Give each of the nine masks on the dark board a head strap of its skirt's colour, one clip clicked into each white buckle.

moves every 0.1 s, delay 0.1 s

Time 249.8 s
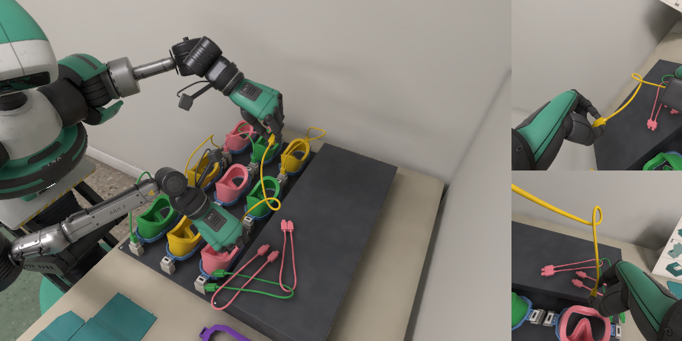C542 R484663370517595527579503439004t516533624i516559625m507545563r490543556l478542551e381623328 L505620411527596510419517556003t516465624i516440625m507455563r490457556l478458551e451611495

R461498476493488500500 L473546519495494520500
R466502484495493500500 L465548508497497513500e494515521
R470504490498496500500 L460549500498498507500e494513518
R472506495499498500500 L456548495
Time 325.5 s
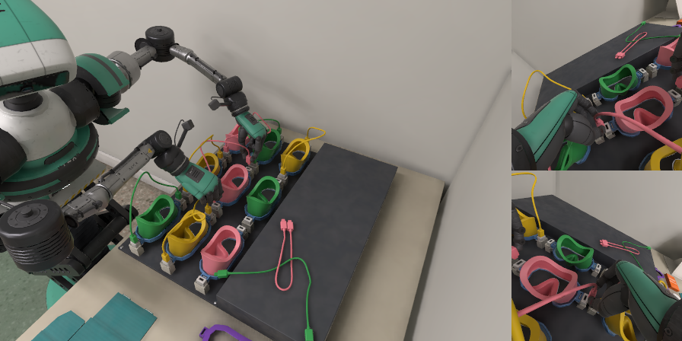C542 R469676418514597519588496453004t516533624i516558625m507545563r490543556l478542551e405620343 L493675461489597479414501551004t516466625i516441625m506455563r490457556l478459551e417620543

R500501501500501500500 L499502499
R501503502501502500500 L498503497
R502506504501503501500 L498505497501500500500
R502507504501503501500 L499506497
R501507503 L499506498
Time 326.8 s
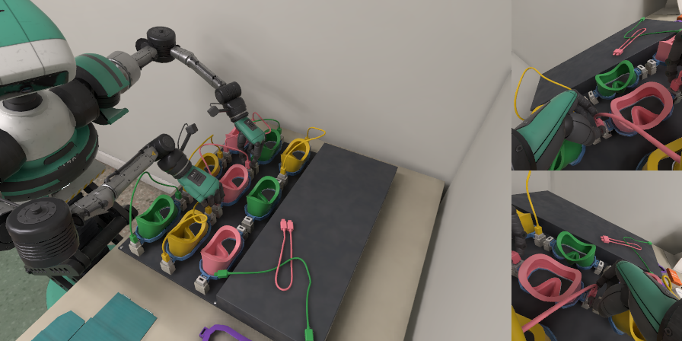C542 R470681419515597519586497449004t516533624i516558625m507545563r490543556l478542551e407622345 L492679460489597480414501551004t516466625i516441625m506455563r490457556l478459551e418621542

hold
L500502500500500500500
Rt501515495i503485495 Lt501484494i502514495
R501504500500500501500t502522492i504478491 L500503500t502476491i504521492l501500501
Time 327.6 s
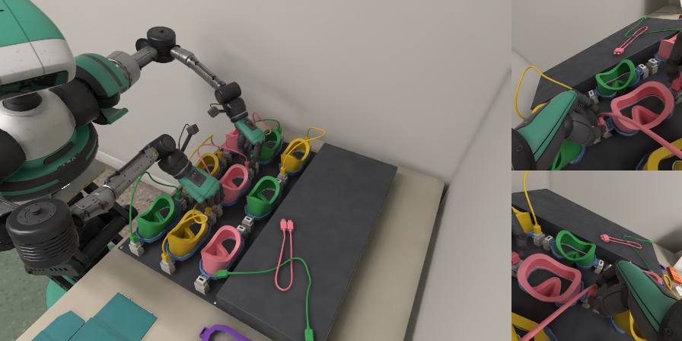C542 R470681419514597520585499448003t515533624i516558625m507545563r490543556l478542551e407623345 L492680460489597480413501549002t516465624i520441625m506455563r490457556l478459551e419621542

R501508500 L501508500
R501507500500501501500
L501508501
R501507501
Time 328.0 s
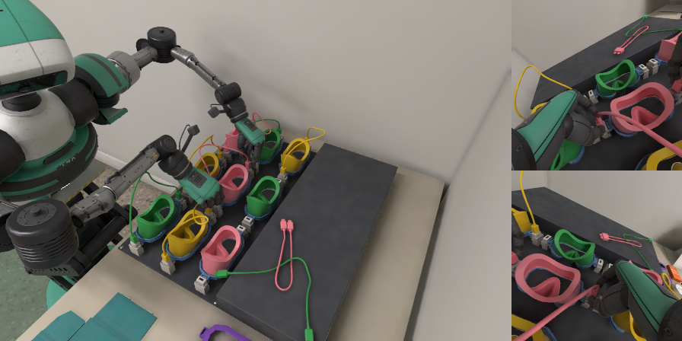C542 R470682419513597520585499447003t515533624i516558625m507545563r490543556l478542551e407623346 L492680460489597480413500549002t515465624i519441625m506455563r490457556l478459551e419621542

hold
hold
R501505501t503528488i506473487 L501508502501496501500t503471488i502526488
R501503501t504535483i507466481 L502508502501493502500t504465483i503533482
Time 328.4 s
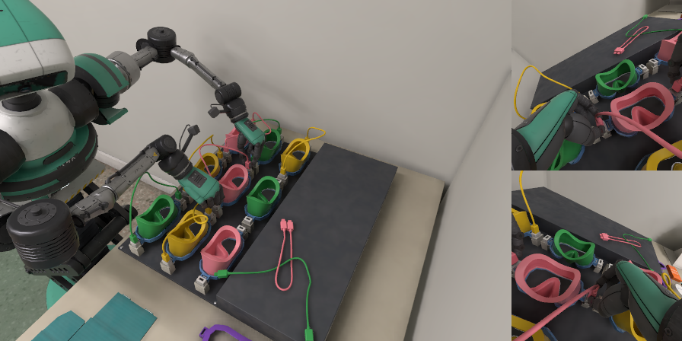C542 R470682419513597520585500447003t515533624i516558625m507545563r490543556l478542551e407623346 L493680460489597480412500547002t515465624i518441625m506455563r490457556l478459551e419621542

Rt504536482 L501511502501494502500t505464482i505534481
R501503501i507465480 L500515501t505463481
L499518502
R501504501t504536482i507464480 L500519502
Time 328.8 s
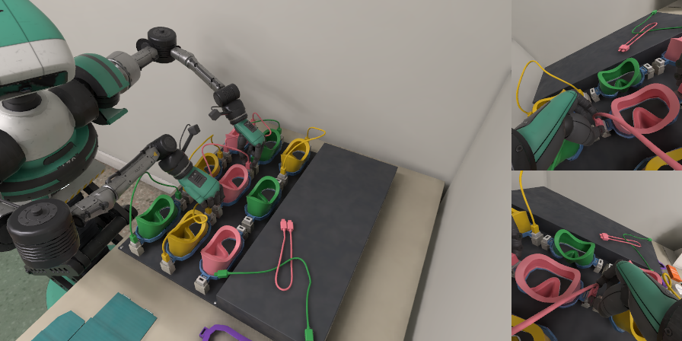C542 R470681419513597520585500447002t516534624i516558625m507545563r490543556l478542551e407623346 L493682460489597480410499543002t514465624i516442625m506455563r490457556l478459551e419621542

R501509501 L500518503
R501515502 L500517503
R501519502 L501512502
R501520502 L502507502
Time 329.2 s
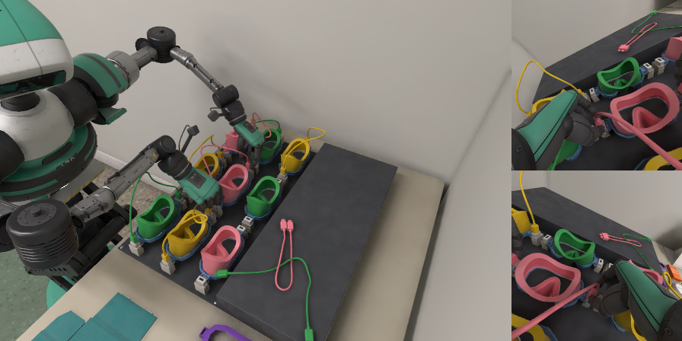C542 R470683419514597520585499447002t516534624i516558625m507545563r490543555l478542551e407624346 L492682460490597480410500543002t514465624i516441625m506455563r490457556l478459551e419621542

R501518501 L502506502
R501516500
R501511500
R502506500
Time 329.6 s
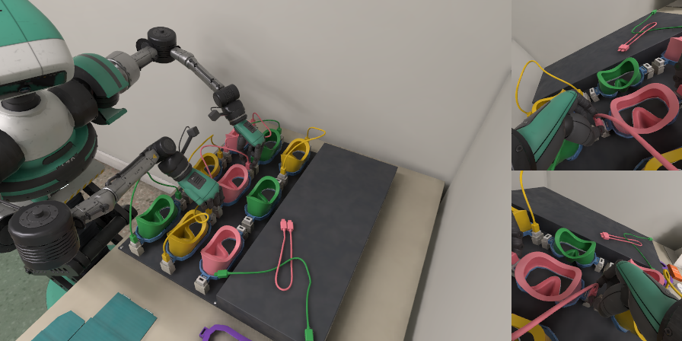C542 R470683420514597520585499447002t516535624i516558625m507545563r490543555l478542551e407624346 L492681460489597480410499543002t514465624i516441625m506455563r490457556l478459551e420621541

R502505500
hold
hold
Rt504535483 L501506502t506463482
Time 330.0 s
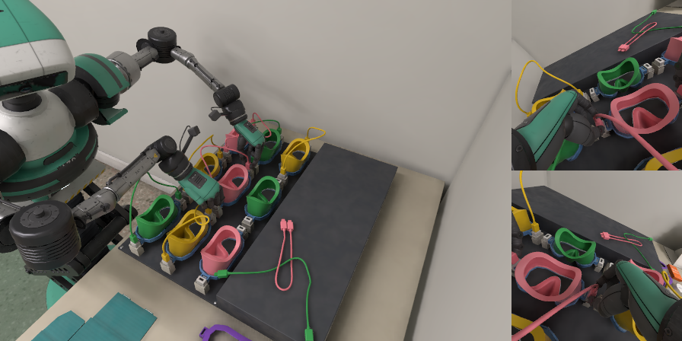C542 R470683420513597520585499447002t515534624i516558625m507545563r490543555l478542551e407624346 L492681460489597480410499543002t514465624i516441625m506455563r490457556l478459551e419621542

R501505500t503527489i505473487m500500502r500499502l500499501 L501505502t504473488i504525488m500500502r500501502l500501501
R501503500t501509497i501492496m499499507r500499504l501498505 L501503501t502493497i501506497m500501504r500501504l500501503
R500501500t500495500i499506499m499499506r500498506l500499506 L500502500t501508500i499492500m500503508r500504507l501503506
R500501500t499494500i499508500m500499508r500498510l501498507 L500501500t500510500i498489500m500501509r500502509l501502508
R500499499t499493501i499508501m500500505r500498510e499496499 L500499500t501511501i498489501r500501508l501501507
R500496499t500496501i500505501m500499504r500500509e499495499 L500497500t500506501i499494501l500499505e499503501
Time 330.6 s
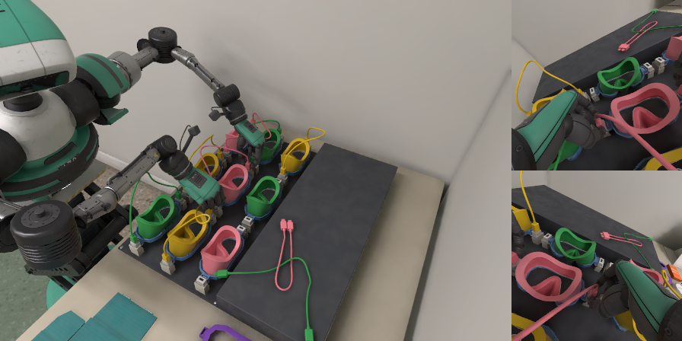C542 R470682420513597520585500447009t515530624i515564625m506544571r490540561l478539558e407624346 L493681460489597481410498543012t515472624i516433625m506457572r490460563l479462557e419621542

R500492498t500499500i500501500m500500502r499501507l500500501e499494498 L500494500t500501500i499499500m500500502r499500505l501499504
R500484497i500499500r499501505e498492495 L502485501i500502500m500500501
R499473496e497487494 L503474503
R497460495r500500501e495482492 L504460505i500501500r500500499l500500499
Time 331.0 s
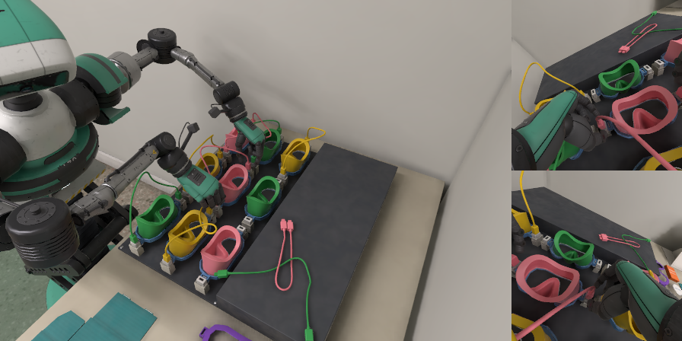C542 R469677419513597520585500447012t515528624i515567626m506543574r490540569l478539559e406620344 L493677460488597480410498543017t515476624i515430625m506457574r490460569l479461562e418622542

R496452494r500500499e494478492 L503452506
R496448493r500500498e493478492 L504447507499500499500r501500498l500500498
R496450493500500499500e493478494 L504448506r500500498
R497460495r500500498 L504459505
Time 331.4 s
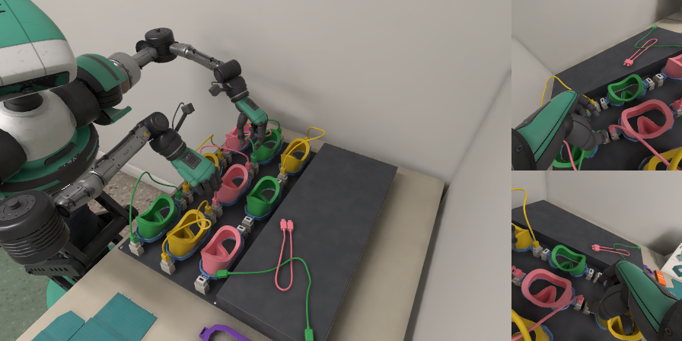C542 R468658416513597520584500446012t515528624i515566626m507543574r490540568l478539559e403611341 L494658463489597480409499543017t515475624i515431625m506457574r490460567l479461560e418621542

R498474497 L502473503
R499487498 L501487502
hold
hold
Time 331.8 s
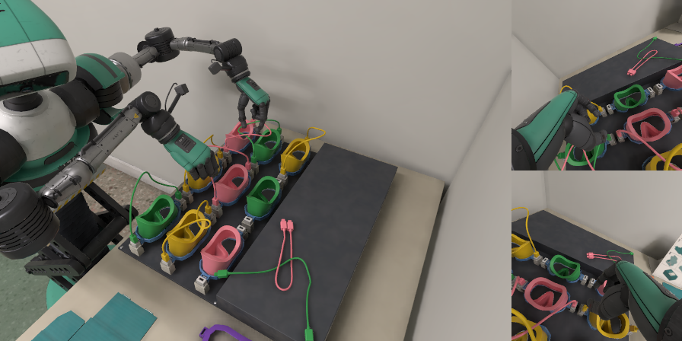C542 R467649415514597520584499446012t515528624i515566626m507543574r490540567l478539559e402608341 L495648464489597480410499543017t515475624i515431625m506457574r490460566l479461560e419621542

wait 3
R500501501
L500501499
hold
L500500500
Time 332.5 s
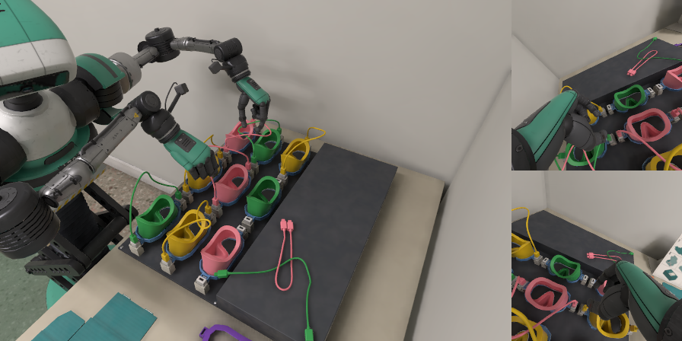C542 R467649415514597520584499446012t515528624i515566626m507543574r490540567l478539559e403608341 L495648464489597480410499543017t515475624i515431625m506457574r490460566l479461560e419621542

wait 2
B502499500
B508498500
B517495500
B526493501
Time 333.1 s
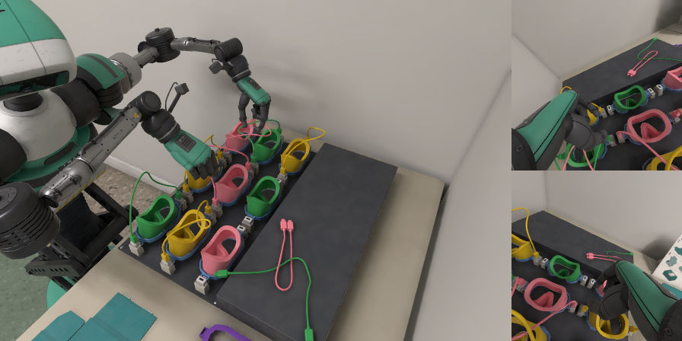C542 R469649414514597520584499446012t515528624i515566626m507543574r490540567l478539559e405608339 L496647463490597479410499543017t515475624i515431625m506457574r490460566l479461560e421621540

R503502497 B533491501
B536490501
B536490501
B533491501
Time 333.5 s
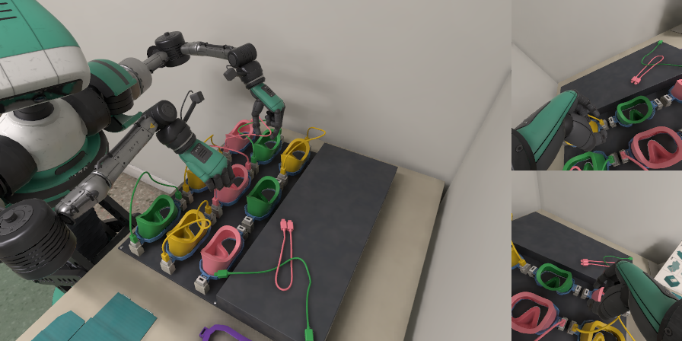C542 R480650404513597520585499447012t515528624i515566626m507543574r490540567l478539559e416609330 L508648453489597480409499542017t515475624i515431625m506457574r490460566l479461560e431621530

B528492501
B520494500
B510497500
hold
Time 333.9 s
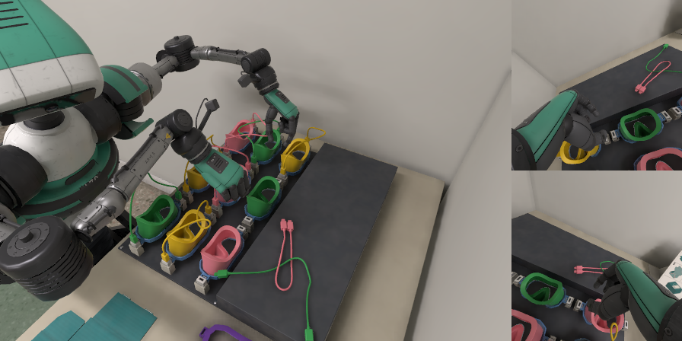C542 R487650397513597521585500447012t515528624i515566626m507543574r490540567l478539559e423609324 L515648446489597480409498542017t515475624i515431625m506457574r490460566l479461560e438621524

hold
hold
hold
hold
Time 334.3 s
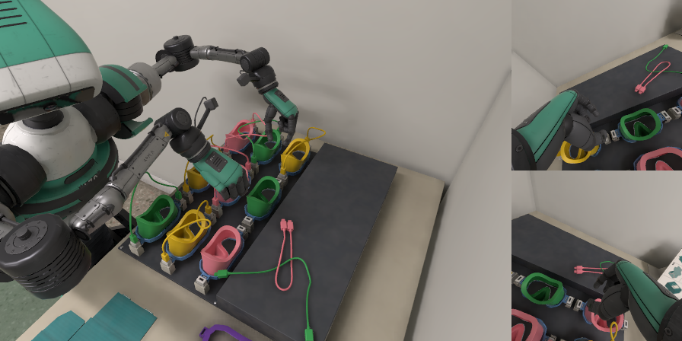C542 R486649399514597520585499447012t515528624i515566626m507543574r490540567l478539559e422608324 L514648447489597479409499542017t515475624i515431625m506457574r490460566l479461560e438621525

hold
hold
hold
hold
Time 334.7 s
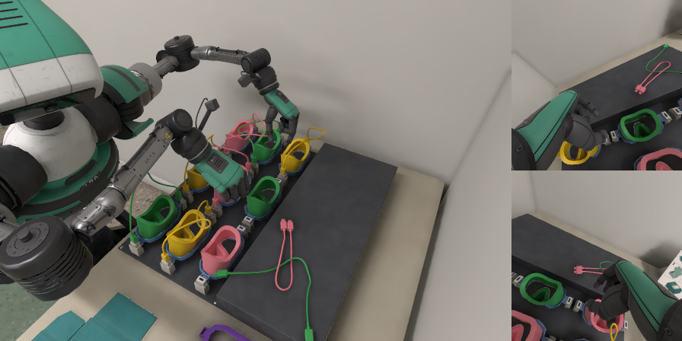C542 R487649398514597520585499447012t515528624i515566626m507543574r490540567l478539559e422608324 L514648447489597480409499542017t515475624i515431625m506457574r490460566l479461560e438621525

hold
R503502494500499500500 L500501497500502500500t500497500i500504500
R507504487499497501500 L500503493500505500500t500491500i501509500
R514507476498495501500 L501506486501509500500t500489500i501512500
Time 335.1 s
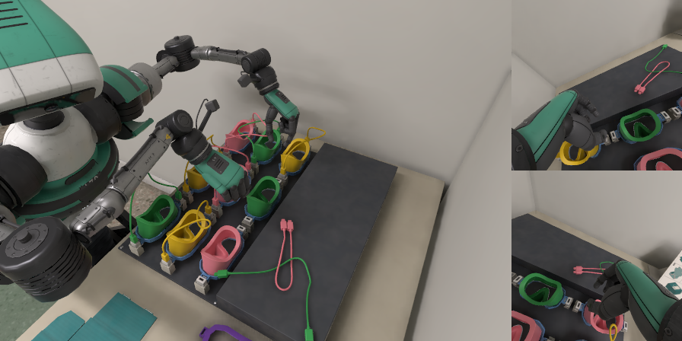C542 R488650396513597520586499448012t515528624i515566626m507543574r490540567l478539559e422609322 L514648446489597480411499545012t515472624i515434626m506457574r490460566l479461560e439621524

R520510466497493501500 L502509479501513499500t500497499i500504499
R525514456496491501500 L502512472501517499500t501486496i502515495m500500498r500499498l500500498
R528516451495489502500e486507479 L502514466501521499500t500498500i500503500m499500500r500499500l500500499
R529515449495489502500 L502515463501523499500t500500501i500500501m500500501
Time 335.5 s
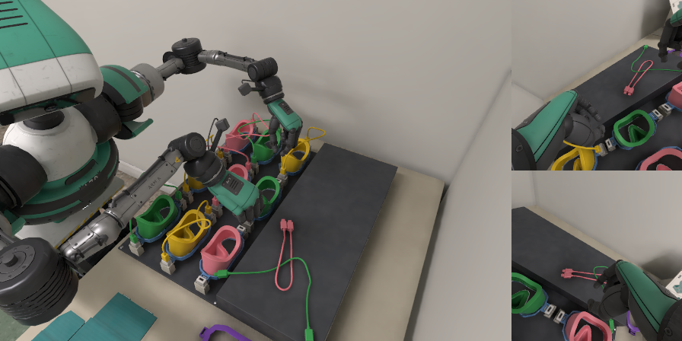C542 R497655380508598516591499459012t515528624i515566626m507543574r490540567l478539559e417613314 L515653436486598484423499564000t516461622i517447623m506457573r490460565l479461559e447622520

R529515450495489501500 L502516461500524499500t499502502i499496502m500500501r500500501l500500501
R529516450495489501500 L502517461500524499500t500492498i501508497m500500499r500500499l501500500
R529516450495489500500 L502517461500525498500t502478491i504521490m500500497r500500497l501500498
R529515449495489500500e496509494 L502517461500525498500t500497499i500502499m500499500r500501500l501500500
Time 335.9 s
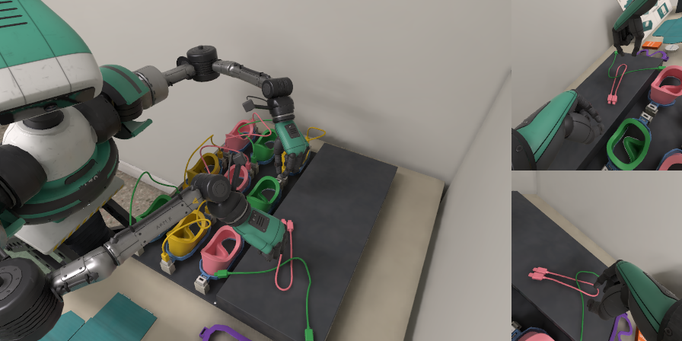C542 R508661360503599510596500473012t515528624i515566626m507543574r490540567l478539559e414617310 L516659421483598491448499586000t515459623i517449623m506457573r490459565l479461559e460625510

R529516449495489500500e499508498 L502517461500525498500t501498499i500501500m500500497r500500497l500500498
R529516450495489500500 L502516462500524498500t501501500i500497501m500500497l500500498
R528517452495489500500 L502515465500522498500
R525518456495490499500 L501513470500519498500i500499500m500500497r500499498l500499498e519505468
